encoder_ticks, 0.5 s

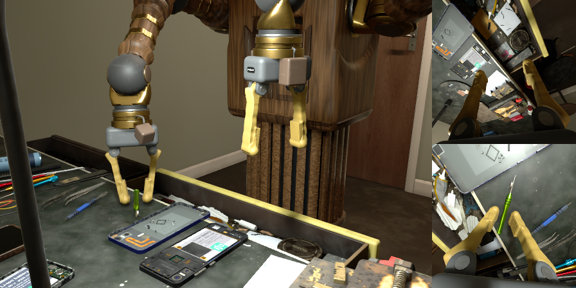R joints 102 -15 24 51 -21 -45 -20, 585 17 16, 9 13 -99, 79 -61 0, 21. L joints 117 40 53 95 109 70 -65, 504 252 140, 1 1 -100, -94 35 0, 70. Torso joints 334. Camera 989 571 296, -72 -64 -27, -67 74 0
3213,1881,2318,2624,1805,1532,1817,21,3379,2506,2653,3124,3284,2848,1303,70,334

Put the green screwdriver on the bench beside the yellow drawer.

3353,1926,2341,2783,1820,1559,1825,37,3379,2506,2653,3125,3284,2848,1304,70,334
